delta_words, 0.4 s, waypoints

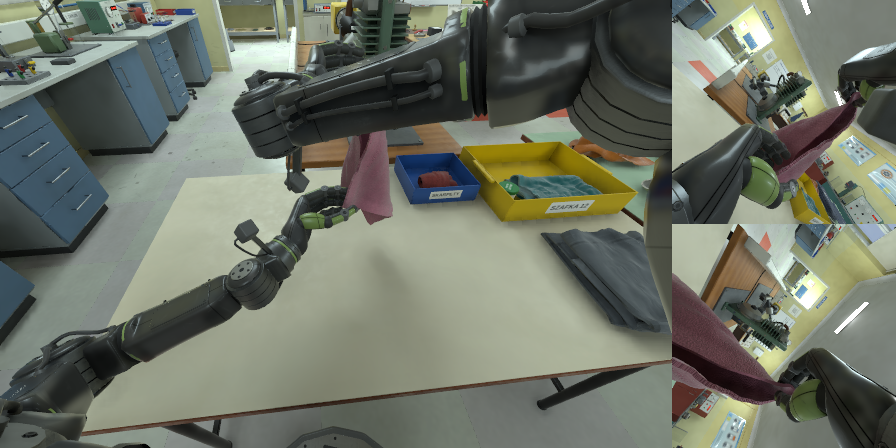R 50 133 468, 87 0 49, -49 0 87, 0, tips 16 43 122, 21 57 125, 4 56 123, -12 53 122, -28 56 109. L 21 319 390, 95 -12 28, 29 5 -96, 30, tips 15 -24 125, 21 -69 126, 4 -69 125, -12 -70 122, -28 -73 110. Base. Head 10 44. Camera 528, 0 70 72, 100 0 0

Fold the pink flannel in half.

R up 1t501512495i499492497m500499500l500501500 L right 6 up 1 away 2 tipaway 0 close 1t500498500i500501500m500500500r500500500l500502500 B500500500 E505501
